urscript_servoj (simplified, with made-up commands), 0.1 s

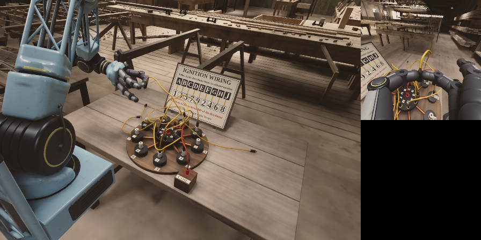R joints -17 36 21 120 -69 99 -111, 570 53 1223, 19 -96 -22, -98 -20 3, 5, tips 0 -17 158, 30 96 176, 0 12 161, -30 97 176. Torso joints 645. Base. Camera -121 -454 1621, 75 35 -56, 46 -88 6
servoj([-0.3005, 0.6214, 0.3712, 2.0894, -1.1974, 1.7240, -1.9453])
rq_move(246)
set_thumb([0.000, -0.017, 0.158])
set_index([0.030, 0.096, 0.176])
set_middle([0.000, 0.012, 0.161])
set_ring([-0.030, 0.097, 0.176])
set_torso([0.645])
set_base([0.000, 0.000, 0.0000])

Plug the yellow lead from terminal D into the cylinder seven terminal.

servoj([-0.3964, 0.7596, 0.3281, 2.0326, -1.1975, 1.8405, -1.8388])
rq_move(255)
set_thumb([0.000, 0.001, 0.146])
set_index([0.030, 0.096, 0.175])
set_middle([0.000, -0.015, 0.142])
set_base([0.000, 0.000, 0.0001])
